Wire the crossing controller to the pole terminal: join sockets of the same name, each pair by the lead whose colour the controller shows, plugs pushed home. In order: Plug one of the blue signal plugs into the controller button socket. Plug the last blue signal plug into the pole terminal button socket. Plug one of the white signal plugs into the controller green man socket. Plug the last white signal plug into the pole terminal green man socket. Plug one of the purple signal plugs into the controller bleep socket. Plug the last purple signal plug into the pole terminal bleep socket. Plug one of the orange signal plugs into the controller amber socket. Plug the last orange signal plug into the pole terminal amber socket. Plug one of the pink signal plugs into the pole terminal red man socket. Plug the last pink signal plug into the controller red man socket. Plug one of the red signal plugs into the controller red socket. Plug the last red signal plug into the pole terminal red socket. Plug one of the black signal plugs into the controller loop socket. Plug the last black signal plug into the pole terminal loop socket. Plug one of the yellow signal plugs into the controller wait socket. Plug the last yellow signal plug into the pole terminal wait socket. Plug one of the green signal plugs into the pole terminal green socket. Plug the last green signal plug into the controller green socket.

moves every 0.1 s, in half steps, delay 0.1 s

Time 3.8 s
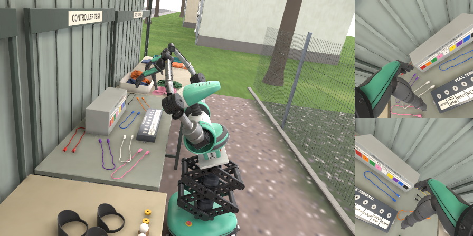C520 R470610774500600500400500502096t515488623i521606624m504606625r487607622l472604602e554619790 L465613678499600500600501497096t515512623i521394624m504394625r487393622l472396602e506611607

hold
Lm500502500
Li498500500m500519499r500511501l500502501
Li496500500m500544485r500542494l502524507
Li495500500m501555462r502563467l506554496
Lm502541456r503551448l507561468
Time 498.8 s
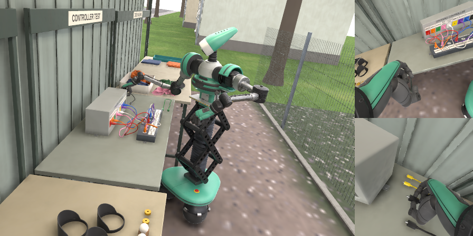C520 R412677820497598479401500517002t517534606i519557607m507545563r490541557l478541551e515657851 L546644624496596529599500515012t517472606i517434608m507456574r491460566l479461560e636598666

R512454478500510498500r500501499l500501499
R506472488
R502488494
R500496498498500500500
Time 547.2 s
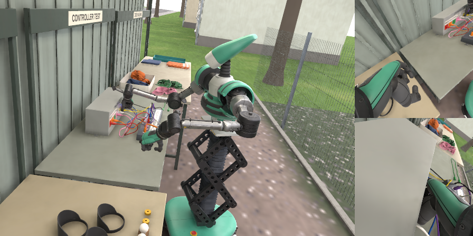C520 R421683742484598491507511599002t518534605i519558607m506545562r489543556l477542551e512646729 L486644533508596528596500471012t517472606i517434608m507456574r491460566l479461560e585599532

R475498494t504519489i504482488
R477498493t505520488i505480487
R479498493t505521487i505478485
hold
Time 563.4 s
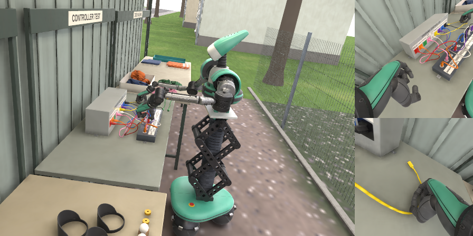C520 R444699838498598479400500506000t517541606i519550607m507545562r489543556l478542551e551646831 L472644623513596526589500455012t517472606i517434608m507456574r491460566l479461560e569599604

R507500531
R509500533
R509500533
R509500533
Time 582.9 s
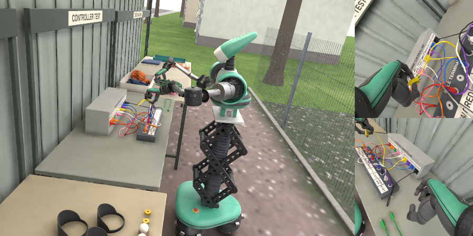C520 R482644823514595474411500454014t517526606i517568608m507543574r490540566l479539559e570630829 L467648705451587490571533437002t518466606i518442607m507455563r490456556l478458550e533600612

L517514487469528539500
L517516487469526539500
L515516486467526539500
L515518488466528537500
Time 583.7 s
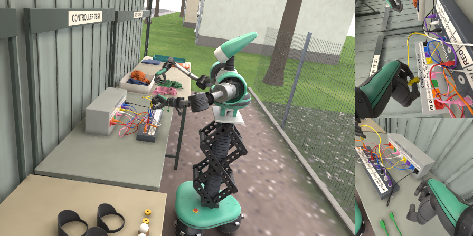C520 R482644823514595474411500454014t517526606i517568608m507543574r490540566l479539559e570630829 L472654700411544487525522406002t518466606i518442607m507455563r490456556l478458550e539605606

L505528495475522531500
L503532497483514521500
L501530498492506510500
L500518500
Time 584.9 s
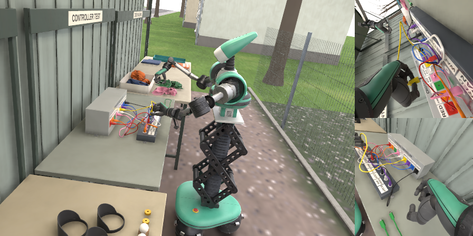C520 R482644823514595474411500454014t517526606i517568608m507543574r490540566l479539559e570630829 L472664699402521497505507400002t518466606i518442607m507455563r490456556l478458550e541610606

L482550501502500491500
L484548500502502491500
L485538500
L490532501
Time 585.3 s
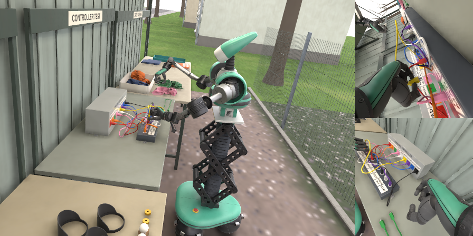C520 R482644823514595474411500454014t517526606i517568608m507543574r490540566l479539559e570630829 L468673699404527497505508400002t518466606i518442607m507455563r490456556l478458550e539614609

L494524501500500498500
L500520500
L500510500
Lt501489495i502513494
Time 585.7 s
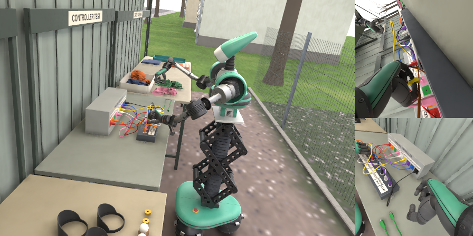C520 R482644823514595474411500454014t517526606i517568608m507543574r490540566l479539559e570630829 L467679700404528497505508400002t518466606i518442607m507455563r490456556l478458550e538616611

hold
hold
L502504500501500498500
L504508499501502498500t501487493
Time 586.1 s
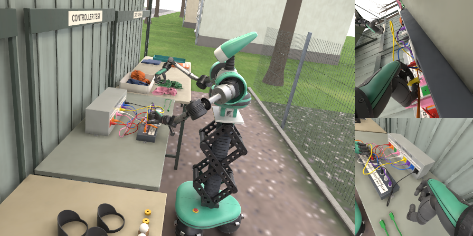C520 R482644823514595474411500454014t517526606i517568608m507543574r490540566l479539559e570630829 L467680700404528498505508400003t517467607i518442608m507455563r490456556l478458550e538617611

L504510499
L504510499e497500503
L502512500
L500512500
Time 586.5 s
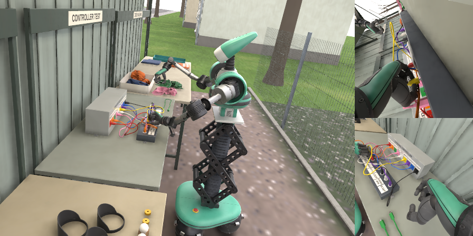C520 R482644823514595474411500454014t517526606i517568608m507543574r490540566l479539559e570630829 L467682700404529499504508400002t517466606i518442608m507455563r490456556l478458550e537617612

L501514498500500498500t503486492i503514492
L503518495t503483491i503516491
L502522493t504481489i504518489
L502528491t504479487i504520487
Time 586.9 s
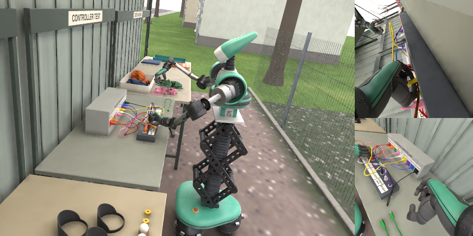C520 R482644823513595474411500454014t517526606i517568608m507543574r490540566l479539559e570630829 L468683700404529499504508400002t516466606i518442608m507455563r490456556l478458550e538618612

L501528489t505477485i505522484
L501530489t506476484i506524483
hold
L501526489
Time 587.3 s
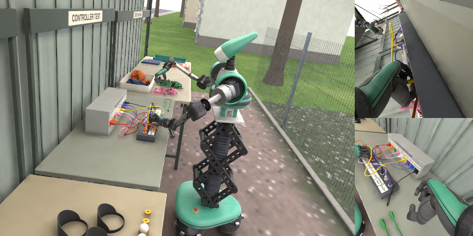C520 R483644824513595473411500455014t517526606i517568608m507543574r490540566l479539559e570630829 L468685700404529499504509400000t513464604i518442608m507455563r490456556l478458550e538619613

hold
hold
L503506495t507477485i506525482
L502496501t507481489i505521486m500500501r500501501l501500501
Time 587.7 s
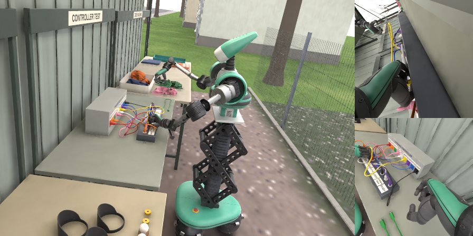C520 R482645823514595473411500454014t517526606i517568608m507543574r490540566l479539559e570630829 L467685700404529499504509400000t514464605i518441608m507455563r490456556l478458550e538619613

L502494501t505492496i502509494m500501506r500502503l501502503
Lt503504501i500496499m500501509r500504507l501503507
Lt502508502i499492500m499499507r500502505l500502505
Lt502509502i499492500m499500506r500501504
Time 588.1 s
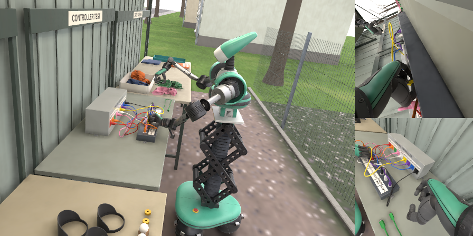C520 R482644823514595474411500454014t517526606i517568608m507543574r490540566l479539559e570630829 L467685700405530498504508400004t516467606i518439608m507456570r490460561l478461555e538619612

Lt501506500i499494500r500500502l501500502
Li500499500m500500502r500500502l501500502
Lm500500501r500500502
Lr500500502l500500502
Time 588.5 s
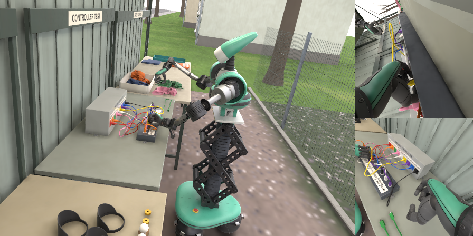C520 R482644823514595474411500454014t517526606i517568608m507543574r490540566l479539559e570630829 L468684700405530499504508400013t518473606i518434608m506456574r490460565l479461559e538619612

Lr500500502
hold
L498500499
Lt500500501
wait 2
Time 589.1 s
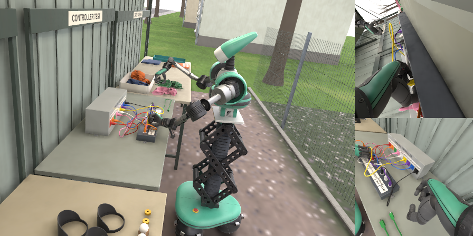C520 R482644823514595474411500454014t517526606i517568608m507543574r490540566l479539559e570630829 L468684700405530499504508400013t518473606i518434608m506456574r490460566l479461560e538619612

R504492499500506500500 L510494499
R510484498500512500500 L522482498502500500500
R522484497500526500500 L536454495504496493500e512470474
R535488493502540500500t500498500i500502500 L538424488510490481500t500499500e519452462
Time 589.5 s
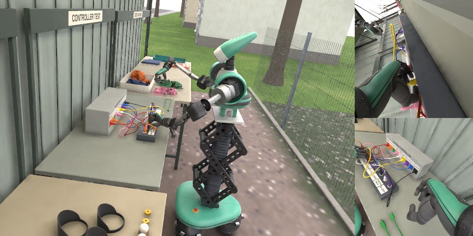C520 R483643823513595473409500458014t517526606i517568608m507543574r490540566l479539559e572631829 L470683700405530499504509400013t518473607i518434608m506456574r490460566l479461560e539618611

R553502489502550500500 L529400476515486469500e529432451
R564518484502554501500 L517394463519482460500e540424446
R570546482500556502500 L503404448522480455500e551424448
R570570484500556500500e601570441 L493420434523478453500e559432454
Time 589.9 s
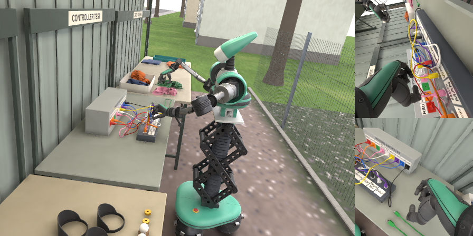C520 R492643821503596472400500490017t517525606i517570608m507543574r490540566l479539559e588636830 L476665695413549494516516403012t518472607i518434608m506456574r490460566l479461560e545606602

R561594487501552498500 L489432424524478455500e562438460
R549608490501546498500 L491444422524478455500
R533610492502534500500 L490458418522480457500
R521606495502526500500 L489472416520482458500
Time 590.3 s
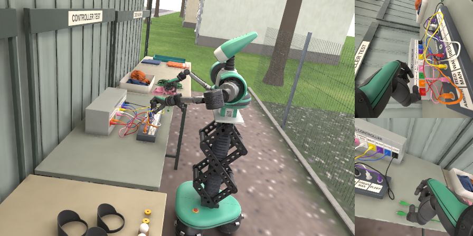C520 R504661818492596473404500528017t517524606i517570608m507543574r490540566l479539559e608650816 L475651680434575492537523410012t518472607i518434608m506456574r490460566l479461560e557593593

R512600497500518500500 L491484416521482460500
R507592496 L490488414521482460500
R503582497 L491492409519482460500
R502566500501500498500 L491492399520482458500
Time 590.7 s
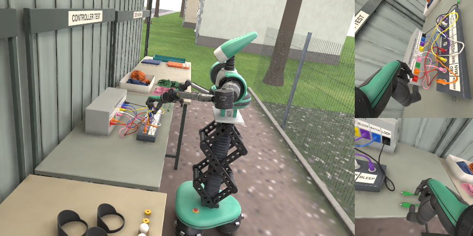C520 R507682817488596474409500541017t517524606i517570608m507543574r490540566l479539559e617655806 L473647662458591497555523420012t518472607i518434608m506456574r490460566l479461560e568591589

R500546500 L489492391524480455500
R500522500 L490492387525478452500
R500508500 L490494387525478452500
R500500500 L487492394524480457500
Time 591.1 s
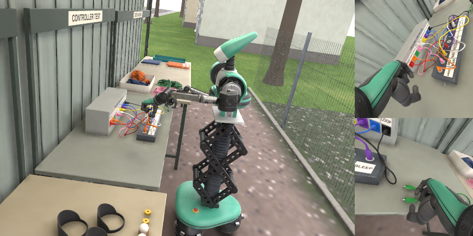C520 R507692817489596475409501541017t517524606i517570608m507543574r490540566l479539559e618656803 L472646636491599511575514435012t518472607i518434608m506456574r490460566l479461560e571592588

L488494406521482460500
L492494430513488470500
L494496454508492482500
L498498478504496491500
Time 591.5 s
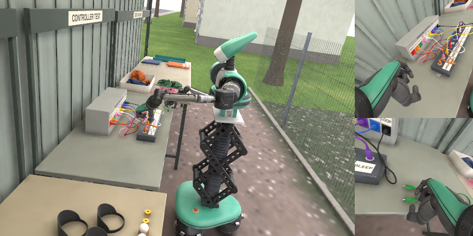C520 R507692817489596475409500541017t517524606i517570608m507543574r490540566l479539559e618656803 L471645620513596523583503444012t518472607i518434608m506456574r490460566l479461560e567590589

hold
L500500500
hold
hold
R498504499500502502500
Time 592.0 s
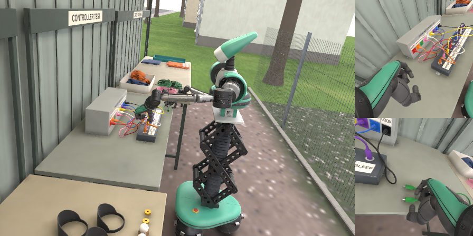C520 R507692817489596475409500541017t517524606i517570608m507543574r490540566l479539559e618656803 L471645618516595525584500446012t518472607i518434608m506456574r490460566l479461560e565590590

R493510498500504502500
R491516498500506502500
R491520496500506500500
R493522498500506500500
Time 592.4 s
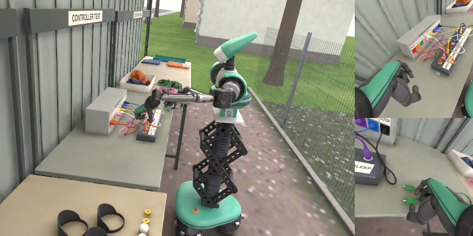C520 R506695817487596475410499544017t517524606i517570608m507543574r490540566l479539559e617658801 L471645618516595525584500446012t518472607i518434608m506456574r490460566l479461560e565590590

R498520499
R500518500
R500514500t500502500i500498500
R500508500t501505500i501495500
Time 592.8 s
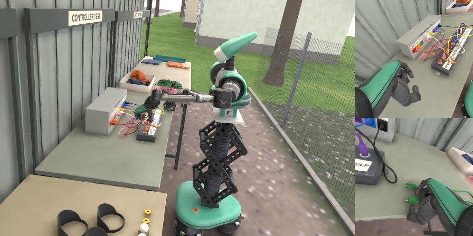C520 R505699817487596476411500545017t517525606i517570608m507543574r490540566l479539559e616658800 L471645618516595525584500446012t518472607i518434608m506456574r490460566l479461560e565590590

hold
Ri500495500
Ri500495500
Rt500501500i500495500
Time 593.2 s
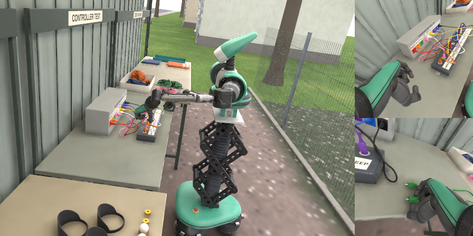C520 R505700817487596476411499545010t518529606i518565608m507543574r490540566l479539559e616658799 L471645617516595525584500446012t518472607i518434608m506456574r490460566l479461560e565590590

Rt500502500i501495500
Rt500502499i501497498
Rt501512494i503488493m500500498r500500498l500501498
Rt502521488i504481486m500500497r500500497l501500497
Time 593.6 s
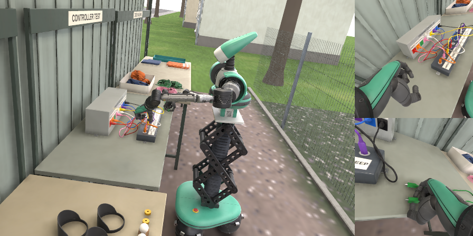C520 R505700817487596476411499545007t518530606i518561608m507543574r490540566l479539559e616658799 L471645618516595525584500446012t518472607i518434608m506456574r490460566l479461560e565590590

Rt502522487i503481487m500500497l501500497
Rt502518491i502484491m500500497r500500497l501501497
Rt501514494i502487494m500500497r500500497l501500498
Rt500509496i501491497m500500497l500500498
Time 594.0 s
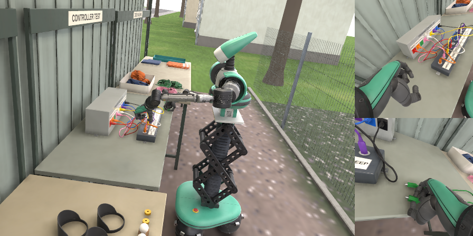C520 R505700817487596476411499545002t518534605i519557605m507544570r490540563l479539556e616658799 L471645618516595525584500446012t518472607i518434608m506456574r490460566l479461560e565590590

Rm500500497r500500497l500500498
Rt501510495m500500497l500500498
hold
Rm500500497r499501498l500501498
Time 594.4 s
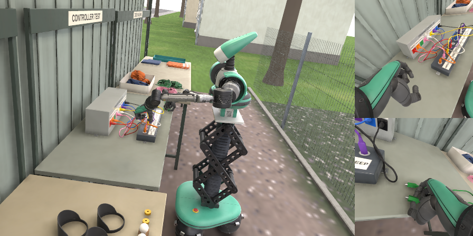C520 R505700817487596476411499545002t518533606i519558607m507544566r491540559l479540553e616658799 L471645618516595525584500446012t518472607i518434608m506456574r490460566l479461560e565590590

hold
hold
R498486500m500501499r500501499l500501499
R494470501
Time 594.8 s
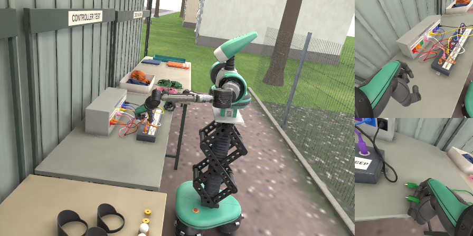C520 R505700817487596476411500545003t519533606i519558607m507544563r490541557l479541551e616658800 L471645618516595525584500446012t518472607i518434608m506456574r490460566l479461560e565590590

R482442501503496503500
R467420500510492506500t500510494r500501499
R451404500517488508500
R435398498519484512500
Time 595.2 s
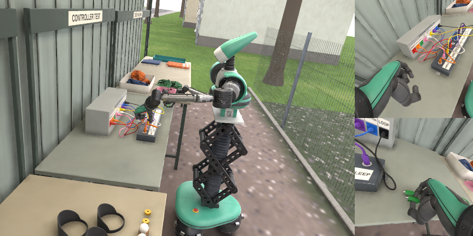C520 R502689817486597478410496543003t519533606i519558607m507545563r490542556l478541551e613658803 L471645618516595525584500446012t518472607i518434608m506456574r490460566l479461560e565590590

R428398493522480513500
R425400490526478514500
R422410478531474517500
R416420463534472518500t501512493i502489495r500501500
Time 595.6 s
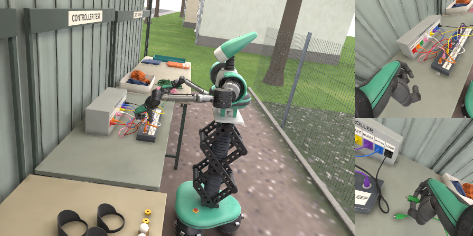C520 R487668816479598492406482529003t518534606i519558607m507545563r490542556l478541551e600655812 L471645618516595525584500446012t518472607i518434608m506456574r490460566l479461560e565590590

R413436450536468522500t501514491i502487493
R414448437537466524500t501517490i503484491
R422460429539466523500t502519488i501482489
R433466422539468523500t503521486i499481487
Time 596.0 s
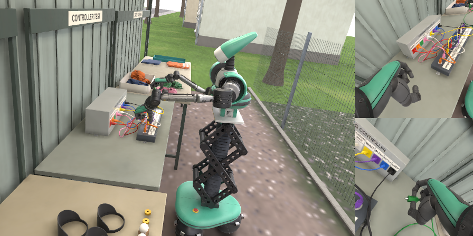C520 R467653806463592513407463497002t517534606i522558607m507545563r490543556l478541551e582650817 L471645618516595525584500446012t518472607i518434608m506456574r490460566l479461560e565590590

R449474412539466523500t505523484i503479485
R467482401539466523500
R487492392539466523500t503522485
R501498384539466523500
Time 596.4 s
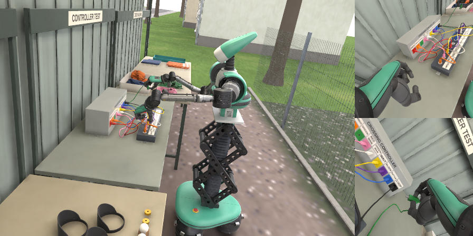C520 R457648791448581526416456468001t519535605i518558607m507545563r490543556l478541551e576649815 L471645618516595525584500446012t518472607i518434608m506456574r490460566l479461560e565590590

R511500382539466523500
R515502379537466524500t501520487i504481488
R515504381538466521500t502522485i505479486
R516506383538466521500t501520487i504480488
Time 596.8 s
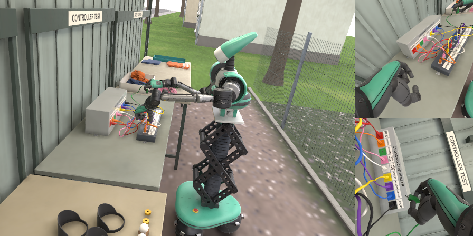C520 R458647763426560532438458434001t519535605i519558607m507545563r490543556l478541551e574653810 L471645618516595525584500446012t518472607i518434608m506456574r490460566l479461560e565590590

R520512392538466521500t502522485i505479485
R526520400538466521500
R532528414538466521500
R537534425538466521500
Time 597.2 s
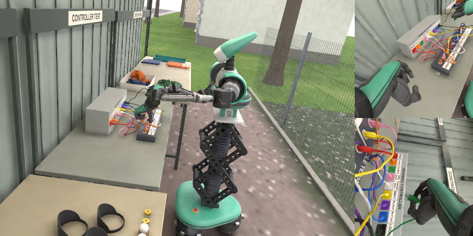C520 R461648743413542528458471414001t519535605i518558607m507545563r490543556l478541551e573654807 L471645617516595525584500446012t518472607i518434608m506456574r490460566l479461560e565590590

R535540435536468520500
R529542445529474515500t501520486i504480486
R518540466517484510500t501516490i504483490m500501499r499501499l500501499
R507534488t500512492i503487493m500501498r499501498
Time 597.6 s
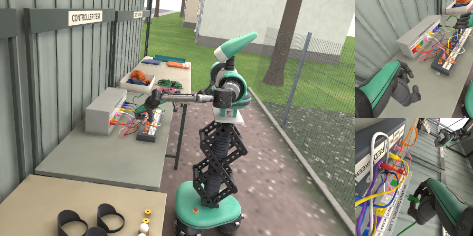C520 R467656729404523516481490402001t520535605i519558607m507545563r490543556l478541551e573654808 L471645618516595525584500446012t518472607i518434608m506456574r490460566l479461560e565590590

R502520500t500509495i502490496
R500506502t499509495i502490495
Rm500500501r500500501l500500501
hold
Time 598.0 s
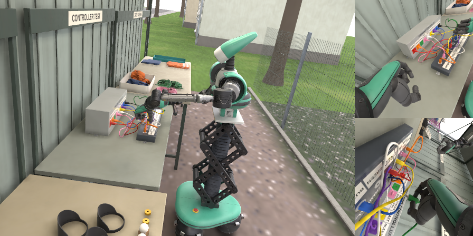C520 R468660727403521514484492402003t520534606i519558608m507546561r489544555l478542550e575655807 L471645618516595525584500446012t518472607i518434608m506456574r490460566l479461560e565590590

hold
hold
R504498509499500496500
R506500517498500492500
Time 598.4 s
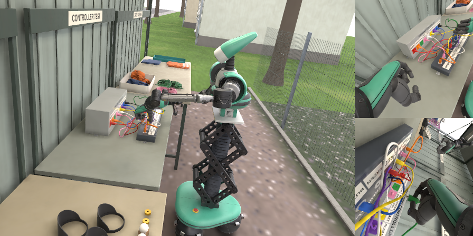C520 R468660727403521514484492402003t519534606i518558608m507546562r490544556l477542550e575655807 L471645618516595525584500446012t518472607i518434608m506456574r490460566l479461560e565590590

R507508521498500490500
R504518517498500492500
R502528510499500494500
R500534502
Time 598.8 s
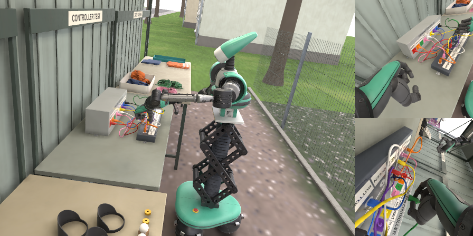C520 R470662731405527513484492402003t519534606i518558608m507546562r490544556l477542550e576653811 L471645618516595525584500446012t518472607i518434608m506456574r490460566l479461560e565590590

R499536496
R498534492
R495532487t500512494i503487493r500499500
R494530483
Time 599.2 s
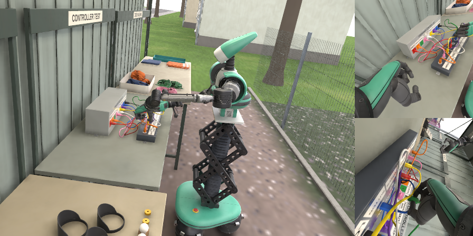C520 R469669730405528513484492402003t519534606i518558608m507546562r490544556l477542550e578655808 L471645618516595525584500446012t518472607i518434608m506456574r490460566l479461560e565590590

R495528487
R496526491
R499524496t500514493i503486493
R500520498t501516491i504484491
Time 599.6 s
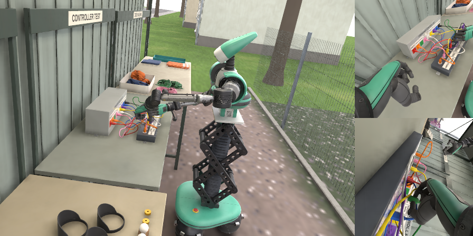C520 R468676728405528513484491402003t519534606i518558608m507546562r490543556l477542551e579659802 L471645618516595525584500446012t518472607i518434608m506456574r490460566l479461560e565590590

R500512500t501519489i504482488
Rt502521487i505480486
Rt502523485i505478484
Rt503525483i506476482
